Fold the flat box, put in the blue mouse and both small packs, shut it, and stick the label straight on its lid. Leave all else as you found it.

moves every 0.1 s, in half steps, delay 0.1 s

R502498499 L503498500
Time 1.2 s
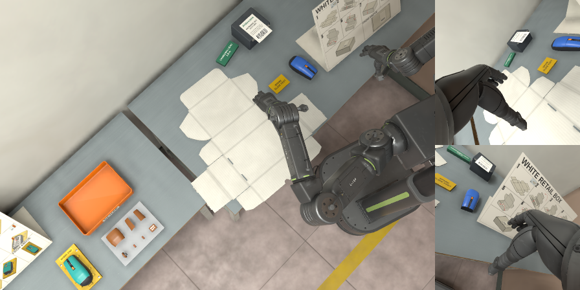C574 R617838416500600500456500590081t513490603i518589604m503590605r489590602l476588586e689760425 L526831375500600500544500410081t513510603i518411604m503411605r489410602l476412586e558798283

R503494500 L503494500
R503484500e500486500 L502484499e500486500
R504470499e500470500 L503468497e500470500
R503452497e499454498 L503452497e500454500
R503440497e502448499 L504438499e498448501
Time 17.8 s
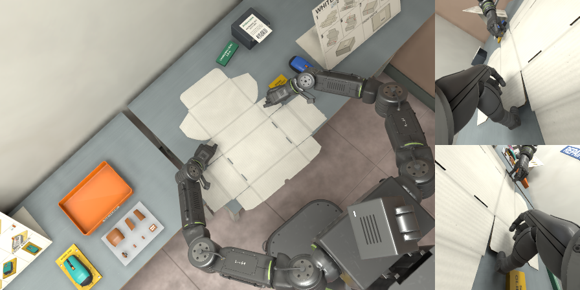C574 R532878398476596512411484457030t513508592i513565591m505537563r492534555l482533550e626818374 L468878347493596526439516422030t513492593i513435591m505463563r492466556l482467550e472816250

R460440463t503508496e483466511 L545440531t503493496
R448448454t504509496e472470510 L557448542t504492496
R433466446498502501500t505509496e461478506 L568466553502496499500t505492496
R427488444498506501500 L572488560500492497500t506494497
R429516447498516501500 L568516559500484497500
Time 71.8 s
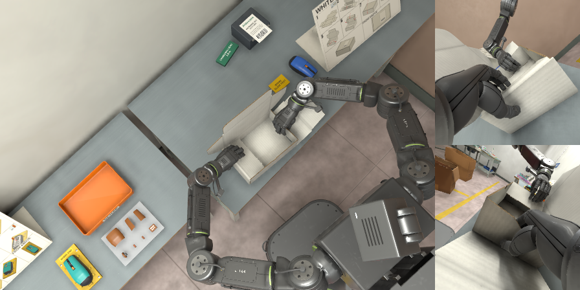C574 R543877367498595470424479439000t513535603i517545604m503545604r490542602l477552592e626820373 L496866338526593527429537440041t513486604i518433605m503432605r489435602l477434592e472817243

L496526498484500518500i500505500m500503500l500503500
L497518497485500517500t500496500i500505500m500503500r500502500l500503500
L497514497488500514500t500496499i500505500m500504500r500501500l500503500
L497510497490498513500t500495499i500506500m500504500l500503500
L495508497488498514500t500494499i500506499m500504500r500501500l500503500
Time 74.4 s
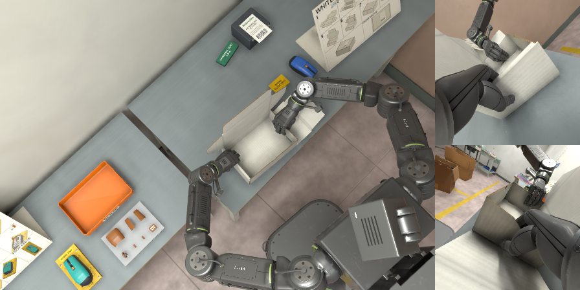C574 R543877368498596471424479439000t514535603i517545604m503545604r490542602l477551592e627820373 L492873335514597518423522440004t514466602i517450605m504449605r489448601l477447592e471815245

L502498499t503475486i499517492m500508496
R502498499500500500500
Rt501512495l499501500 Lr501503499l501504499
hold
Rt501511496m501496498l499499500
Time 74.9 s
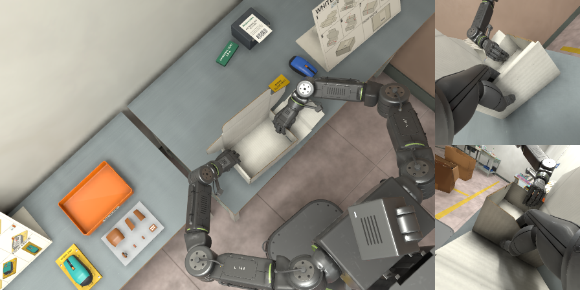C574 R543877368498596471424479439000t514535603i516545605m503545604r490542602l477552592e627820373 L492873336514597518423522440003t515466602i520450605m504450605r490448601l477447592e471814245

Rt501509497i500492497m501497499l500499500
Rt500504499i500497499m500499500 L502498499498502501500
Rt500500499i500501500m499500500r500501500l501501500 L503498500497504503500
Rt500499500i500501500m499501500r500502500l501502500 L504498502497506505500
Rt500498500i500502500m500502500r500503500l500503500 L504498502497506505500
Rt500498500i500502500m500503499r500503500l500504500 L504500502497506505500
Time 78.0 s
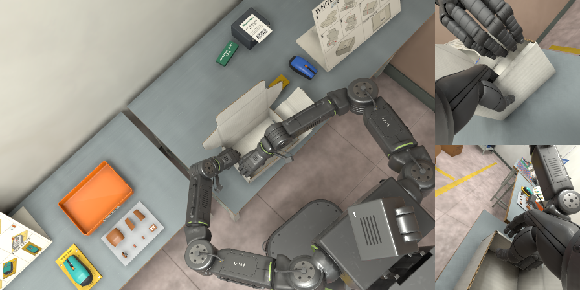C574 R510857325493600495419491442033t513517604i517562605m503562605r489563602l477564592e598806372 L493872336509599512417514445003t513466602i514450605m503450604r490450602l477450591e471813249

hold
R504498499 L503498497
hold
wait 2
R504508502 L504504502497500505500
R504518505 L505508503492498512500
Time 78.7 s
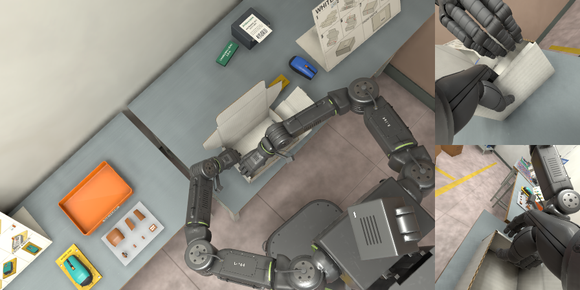C574 R511857326493600495419491442033t513517604i517562605m503562605r489563602l477564592e599806373 L493872336509599512417514445003t513466602i514450605m503450604r490451602l477450591e471813249

R504524505 L507512505488498517500
R504526505 L508514507488498520500
R503526503 L508518507488498520500
R503528503 L506522508488498517500
R503528503i501500501 L506522508492500512500
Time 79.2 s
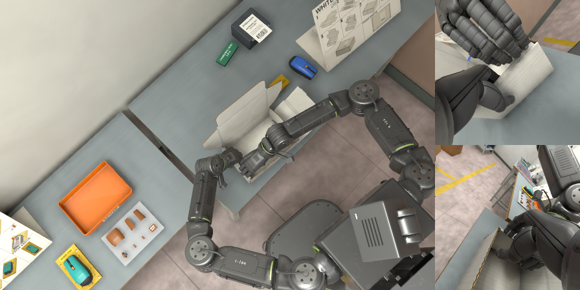C574 R511860326492600495419490442033t513517604i517563604m503562605r489563602l477564592e599808372 L493873336496600505417500444003t512467602i514451604m503451604r490452601l477450591e471810252

L503520507t504473485i502516493r500502499l500501500
Rm500502501 L502518506497500503500
hold
Ri501500502m500503501
Ri501501502
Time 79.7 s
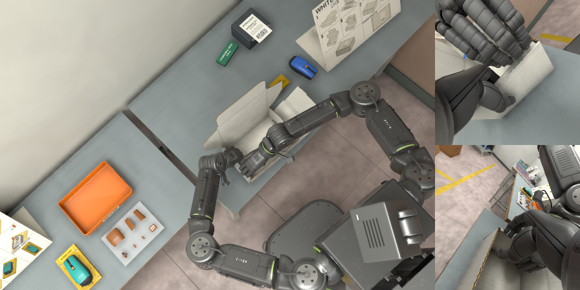C574 R511860326490599494419488442033t513517604i517562604m503561605r489563602l477564592e600809372 L494874337492600502418495443003t513469603i514453603m503453603r490453600l477451591e471809255

R501526502 L501516504
R501530502i501501502m500503501 L501518504497500503500
R501534502
R503536503m500503502 L501520504497500505500
R503538503 L501522504495500504500
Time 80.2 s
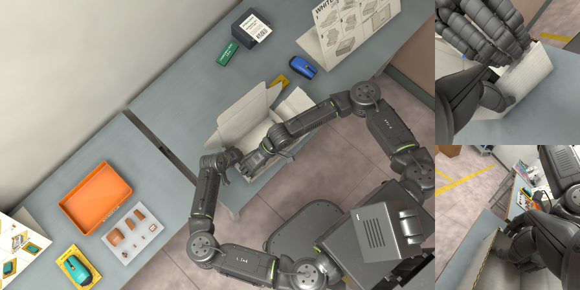C574 R511860326490599493420488442033t513517604i517562605m503562605r489563602l477564592e600810372 L494874337491600501418493443003t513469603i514453603m503453603r490453600l477451591e471809255

Rm500504502 L501522504495500504500
R501538502504498492500i501502502m500504501 L501522504495500504500
hold
hold
hold
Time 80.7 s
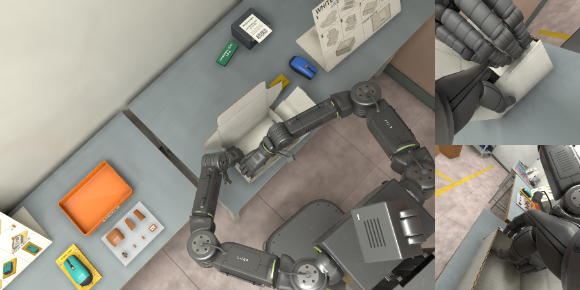C574 R511860326489599492420487442033t513517604i517562606m503562605r489563602l477564592e600810372 L494875337488599499418489443003t513469603i514454603m504453603r490453600l477451591e472808257

R501512502t500497501i501505501m500506501r500502500l500503500
R501486502t500491500i502512500m500513500r500508500l500508500
R500460500t500486500i502519499m500520499r500513500l500513499
R504438505t500483500i501523498m500525498r500515500l500514497e500456510
R535444534503502500500t500486500i499513499m500514499r501512500l500511496e536460520
R565464568500506503500i498503500m500503500r500508500e584474528
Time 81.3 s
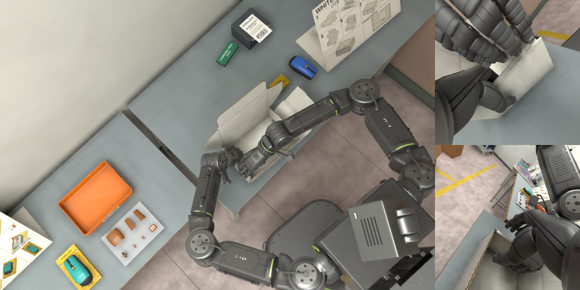C574 R511855326493600494420490441065t513503605i519581606m503582605r489576602l477578591e600807373 L494875337489599499418490443003t514469603i514453603m504453603r490453600l477451591e472809257

R589482595498508504500m500497501e614492527
R597488604495508504500r500502500e627494521
R599492608495508504500i500499500
R598492606497508503500
R598492609498510504500
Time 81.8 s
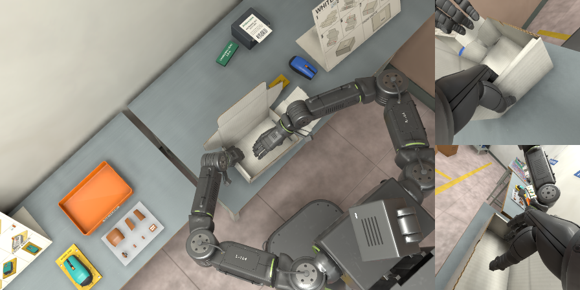C574 R527849344489599493417487445076t513495604i517584606m503584605r489584602l477582589e622803378 L494875337488599499418490443003t514469603i514453603m504453603r490453600l477451591e472808256

R598492606498510504500
R599492608497510505500
R599492608495508504500e593488479
R598492609497508503500
R598490609497508503500
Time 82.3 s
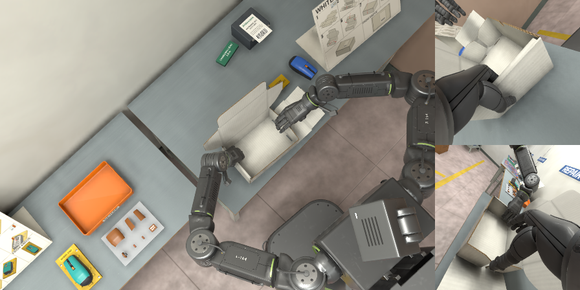C574 R547847367485599492414483452076t513495604i518583605m503584605r490584602l477582589e646802376 L494875337488599499418490443003t514469603i514453603m504453603r490453600l477451591e472808256

R596492607498508504500
R598494606498508504500
R600502602498508504500
R600516596
R592540583498504501500
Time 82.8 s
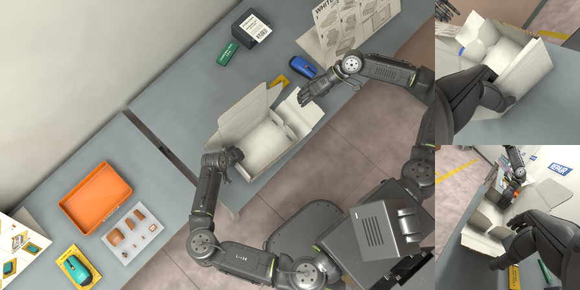C574 R570846391481598491412479457076t513495604i518583605m503584605r490584602l477582589e661800370 L494875337488599499418490443003t514469603i514453603m504453603r490453600l477451591e472808256

R577566567498502501500e506512495
R544598536498500504500e493522501
R513614510498500504500e481536502
R496588495
R493550495
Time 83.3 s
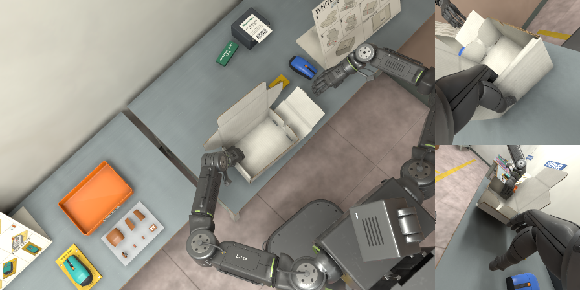C574 R581860402478597490412476458076t513495604i518583605m503584605r490584602l477582589e661804369 L494875337488599499418489443003t514469603i514453603m504453603r490453600l477451591e472808256

hold
hold
hold
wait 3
R497500500
hold
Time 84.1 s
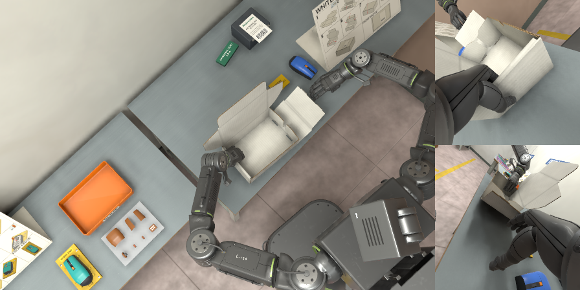C574 R580866401478597490412476459076t513495604i518583605m503584605r490584602l477582589e659806369 L494875337488599498418489443003t514469603i514453603m504453603r490453600l477451591e472808256

hold
hold
R477488485498498504500
R452474469496496508500
R428456455491490518500
R416448450489486524500
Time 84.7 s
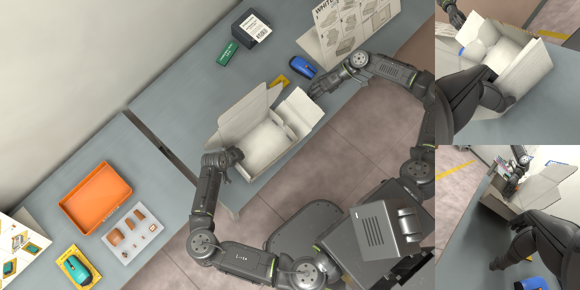C574 R577865399477597489413474458076t513495604i518583605m503584605r490584602l477582589e658807370 L494875337488599498418489443003t514469603i514453603m504453603r490453600l477451591e472808256

R412450448485484530500
R410458449484484531500e454522514
R409470447481482531500e444528514
R408480446483482527500t500503500i500497500m500498500r500497500l500499500e439536510
R411494443485484520500t500505501i500498500m500499500e437546504
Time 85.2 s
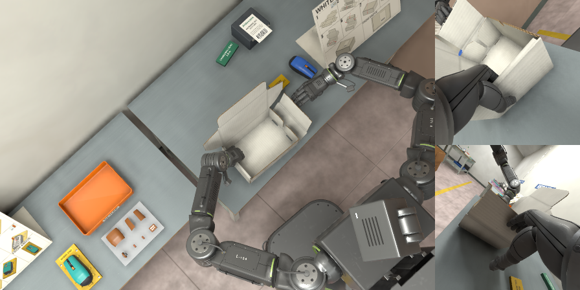C574 R556854386459587474427451452076t513495604i518583605m503584605r490584602l477582589e648812373 L494875337488599498418489443003t514469603i514453603m504453603r490453600l477451591e472808256

R418508443488486514500t500512502i500495501m500497500r500494500l499497501e441552496
R429524450493488511500t500524500i500490501m500493500
R441536458495490507500t501525499i500488501m500493500r500496500l499500500
R458542470498494504500t501527495i500485500m500491500l500501500
R472540478t502524491i500480496m500484498r500493500l500496500
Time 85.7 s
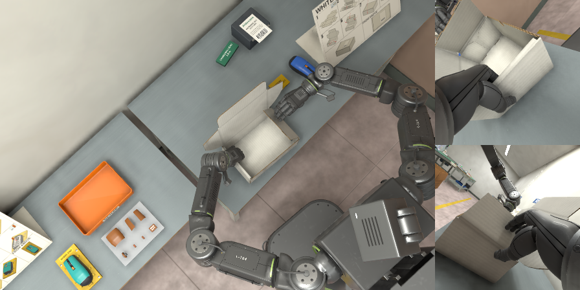C574 R541856376454581464436442449045t513517605i518573607m504577605r490578602l477576591e638820372 L494875337488599499418489443003t514469603i514453603m504453603r490453600l477451591e472808256

R482538487505500496500t499485500i500499498m500495500r500493500l499498500
R482538484508500491500i500500499m500497500r500492500l499495500
R481536482513502484500t498477503i500504500m500501501r500495500
R488522489519504482500t499486500l500496500
R496512495522506480500t500492500
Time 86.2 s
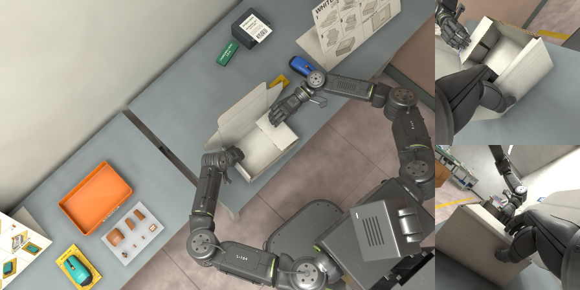C574 R537864372458584466435446447044t513511604i518567605m504568605r490568602l476571592e633823371 L494875337488599498418490443003t514469603i514454603m504454603r490454600l477451591e472808257

R500510497524506478500t501506500i500498500r500496500l501495500
R500516500521504478500t501513500i500496500m500498500r500495500l500495500
R500524500519502479500t501514499l500496500
R501528502517502479500i500496500l500498500
R503528503517502479500t500506499i500495500m500497499l500497500e485478510
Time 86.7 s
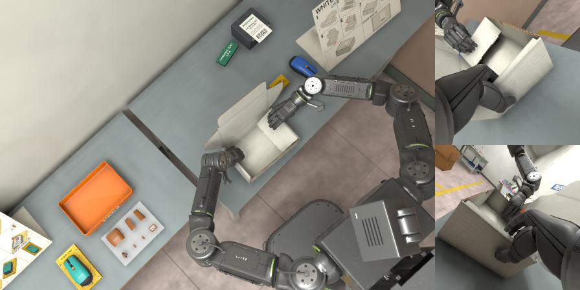C574 R536867372470593481426465442039t513514604i518565605m503567605r490564602l477565592e633818373 L494875337488599499418490443003t514469603i514454603m504453603r490454600l477451591e472808257

R504522502513500482500r500498500
R503516503513500484500t500504500i500495500m500497500l500497500
R503510503510500487500t500505500i500495500m500498500r500497500
R503510503510502487500t500506500i500495499m500498500l500498500
R507506505515504483500t500507499i500494499m500497500r500497499l500498500
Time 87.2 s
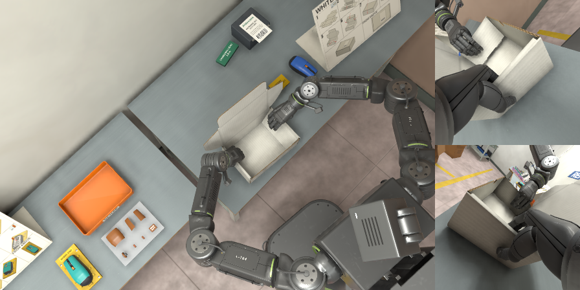C574 R537872373482598491422480440030t513520604i518561605m504563605r490561602l477561592e630814375 L494875337488599499418490443003t514469603i514454603m504453603r490454600l477451591e472808257

R508506507519504479500t500507499i500493499m500496500r500497499l500497500
R507502505518504481500t501507499i500493499m500496500r500496499
R504502505512502486500t501509498i500493499m500496499r500499500l500497500
R503502503507502492500t501510497i499492498m500495499l500497500
R503502503t501510497i499490498r500499500
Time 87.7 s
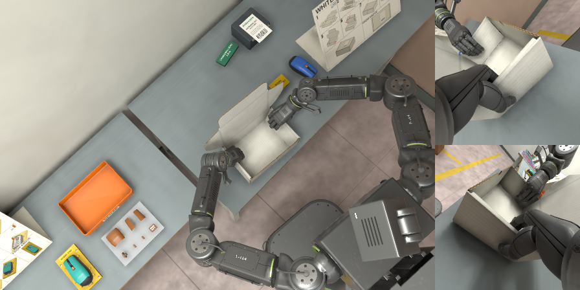C574 R539872374494600502420497441019t513527603i518558605m504560605r490559601l476557592e628810377 L494875337488599499418490443003t514469603i514453603m504453603r490453600l477451591e472808257

R505502503498498504500t501511497i499489498m500494499r500498500
R507502505490496510500t501512496l501499500
R507502505487494516500t501513495i500488497m500494498r500497500
R507502505485494520500t501514495m500493498
R507502505485494520500t501514495i500486496r500496499
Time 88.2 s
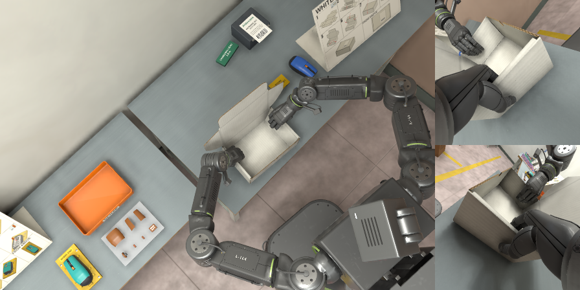C574 R539872374491600499421492439018t513528603i517558605m503559605r489559602l477557592e629811376 L494875337488599499418490443003t514469603i514453603m504453603r490453600l477451591e472808257

R507502505485494520500t501517494i499484496m500491498
R504500505488496514500t501517493i499484495r500496499l500498500
R504500505t501519493i499483495m501491497
R503500503498500504500t502519492i500482494m501490496
Rt502521491i500481493r501496499l500497499
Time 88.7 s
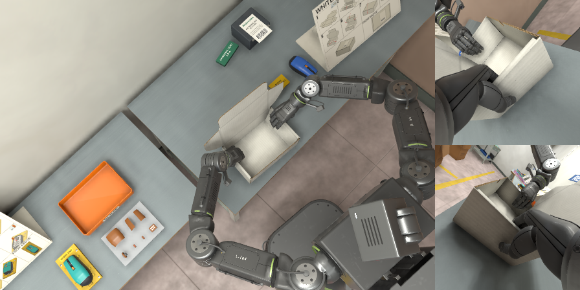C574 R539872374480597490425478438016t513529603i517558606m503558606r489558602l477557592e631816375 L494875337488599499418490443003t514469603i514453603m504453603r490453600l477451591e472808257

hold
Rt502522490i499480493m500490496r501495499
Rt502523489
Rt502524489m500491497l500498500
Rt502525488i500481493m500491497r500496499
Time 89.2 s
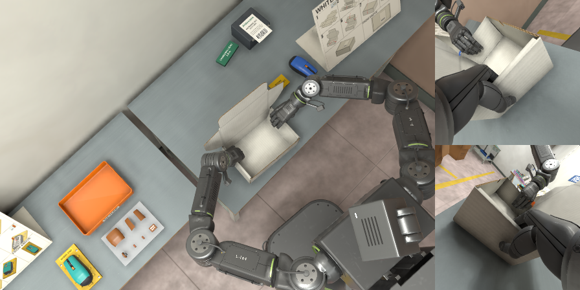C574 R539872374479597490425478437012t514530602i517554605m503555605r490556602l477555591e632816374 L494875337488599499418490443003t514469603i514453603m504453603r490453600l477451591e472808257

hold
Rt502526487i499482493m501491497l500497500
hold
Rt502524487i498485494m500493498
Rl501498500
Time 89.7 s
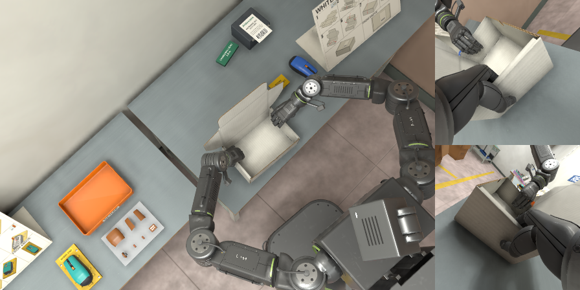C574 R539872375479597490425478438004t513534602i518550604m504551604r490552601l476554592e632816374 L494875337488599498418489443003t514469603i514453603m504453603r490453600l477451591e472808256

hold
R499498498498498501500i498484493
R499498498498494501500
R499496498498492501500
R499496498498490501500
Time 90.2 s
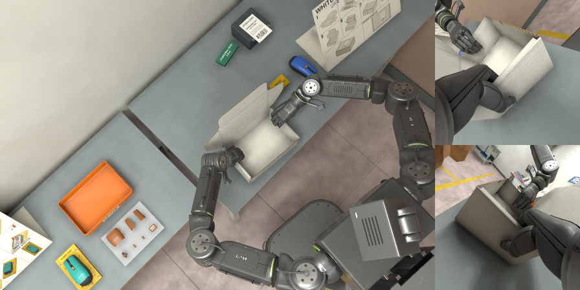C574 R540872375479597489426477436004t513533602i516550604m503550604r490552601l477553592e632816374 L494875337488599499418489443003t514469603i514453603m504453603r490453600l477451591e472808256

R499496498498490501500
R499496498500490503500e487498503
hold
R499496498498496501500
R499498498
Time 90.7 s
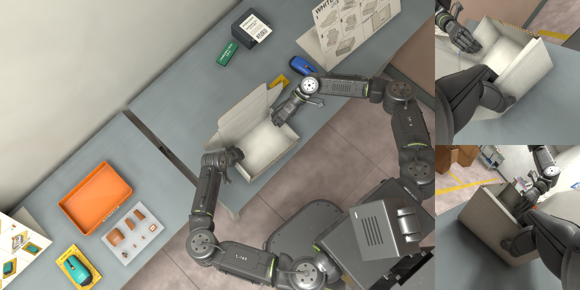C574 R540872375479597487431476432004t513534602i516550604m503550604r490552601l477552592e630816375 L494875337488599499418489443003t514469603i514453603m504453603r490453600l477451591e472808256

hold
hold
R499500498502500499500 L503510500t502479491i502511496m500503499l500501500
R497500497505500496500 L503508500t501493498i501503499m500501500l500501500
R497500497506500495500 L503506500t500501500i500499500m500499500r500499500l500499500
R496500495506500495500t503523488m501493496r500499500l500498500 L502504499t500501500i499498500m500498500r500498500l500498500
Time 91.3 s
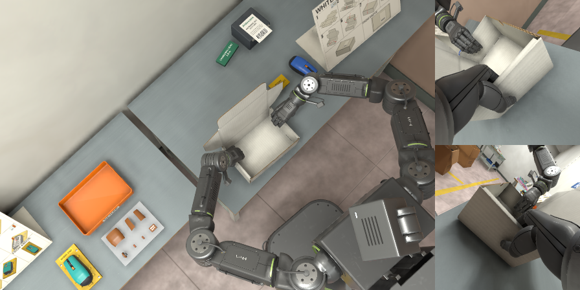C574 R540872375480597488431477432004t513534602i516550604m503550604r490552601l477552592e630816375 L494875337488599498418489443004t514470603i514453603m503453603r490454600l477452591e472808256

R496500495506500495500 L502498499t500501499i499498500m500497500r500497500l500497500
R496500495506500495500 L502486499t500501499i499497500m500497500r500497500l500496500e498488504
R498500494508500494500 L503450497t499506500i500493501m500493501r500492501l500493500e493472498
R499500496507500492500 L503410497t499511500i500488501m500490501r500490501l500490501e488452492
Rt502525488i501482492m501492497r500499500l500498500 L506382498t499511501i502490502m500490502r500489501l500490500
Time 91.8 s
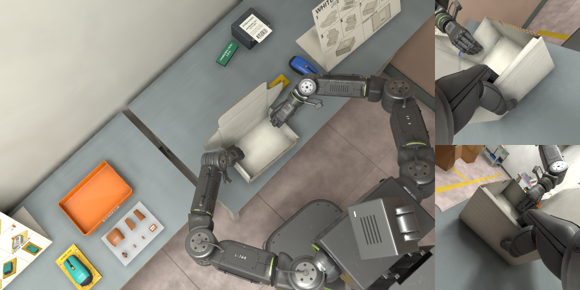C574 R539872374485599493430484431004t513534602i516550604m503550604r490551601l477550592e629814375 L494872337488599498418489443017t514477603i514447604m503447603r490447601l477445591e471805256

R500498497 L516380497500498497500t499506501i502493501m500493501l500492500
L549410497504492489500r500496501
L586448495508484481500t500499500i502498500r500498501
Rt503525486i502481492r500499500l501498499 L614478498508480475500i502499500
L625492505508482475500e505508516
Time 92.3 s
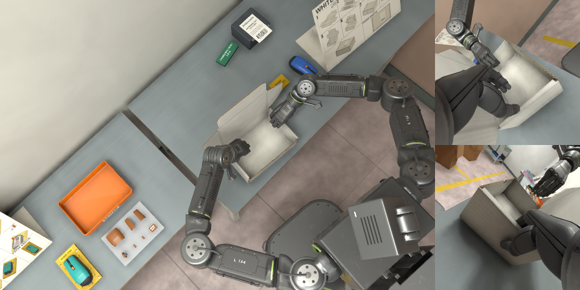C574 R539872374487599494429486431004t512534603i514550604m504550604r490550601l477549592e628813376 L501853337493600500420494440034t513485604i516438605m503438605r490438602l477436592e469798253

L627502521508486481500
Rt500526486i496484493r500499500l499500500 L624508536504492486500
L621514552504496492500
L616518561e542516597
L612522566503502497500e551514602
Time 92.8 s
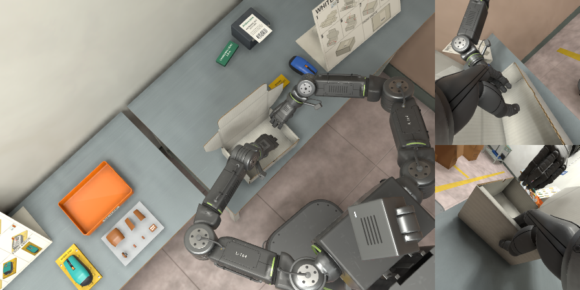C574 R539872374487599494429486431003t515533603i520550605m504549604r490550601l477549592e628813376 L527853343505600504426507433034t513484604i517438605m503438605r490437602l477435592e472800262

Rt500525486i497483492r500498500l501498500 L607520563
L576514544
L542506523
L512502506502500499500
Rt500525487i498482492m500492496r500497499
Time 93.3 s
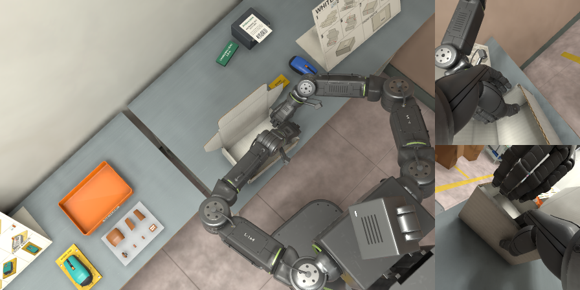C574 R539872374486599494429486430003t514534603i519550605m504549604r490549601l477549592e628813376 L546857355506600505426508433034t513484604i517438605m503438605r490437602l477435592e481802279

L500500497
hold
Rt499526486i492485493
hold
L500500497
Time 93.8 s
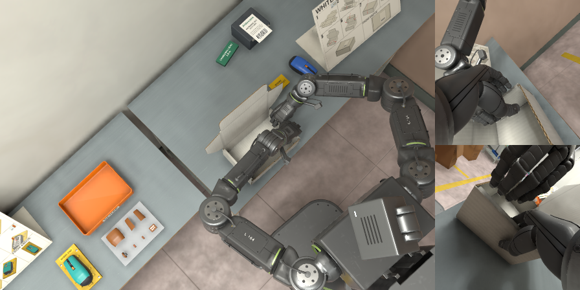C574 R539872374486599494429486431004t515532603i523549605m504549604r490549601l478549592e628813376 L546857355506600505426508433034t513484604i517438605m503438605r490437602l477435592e481803279

Ri498482492r501497499l502498499
hold
hold
R499504498505500496500 L496506498500498500500
R496508498511500491500l501500500 L493514501
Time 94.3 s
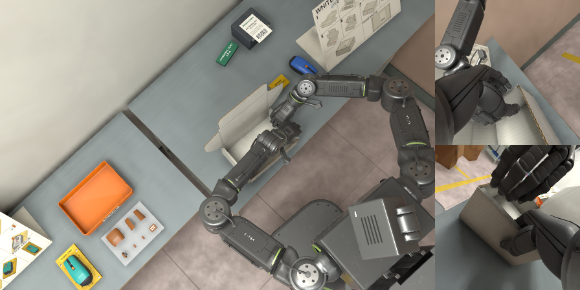C574 R539872374487599494430486430004t513533603i517549605m503549604r490549601l478549592e628813376 L546857355506600505426508433034t513484604i517438605m503438605r490437602l477435592e481803279

R495512497514500486500 L493522501
R493516498516500485500 L496524501500498500500
R493520498515500483500l499499500 L500526500
R492522499513500484500 L500526500
R493522501511500488500t504528485i500483493m500494498 Li500499501
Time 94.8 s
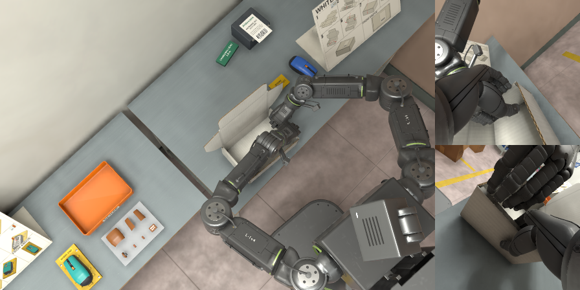C574 R539873374495600503429498430003t513533603i516549605m503549604r490548601l478549592e625811376 L545860355507600506427509432033t513484604i517439605m503438605r490437602l477435592e481805279

L497524500498500501500i501498501m500499501
Rt504529484l500499500
Li501497502m500498501
Li501496502
Rl500498500 Lm500497501
